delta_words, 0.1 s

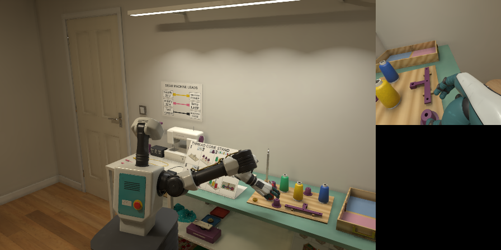R 467 809 1515, 61 69 40, 55 0 -83, 46, tips 15 16 124, 24 77 126, 6 77 125, -10 40 66, -22 39 60. Base. Camera 912, 0 26 97, 100 2 0

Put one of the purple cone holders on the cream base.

R right 3 down 3 away 3 tipnear 7 tipleft 11 open 1t500500500i500501500r500500500l500501499 B500500500
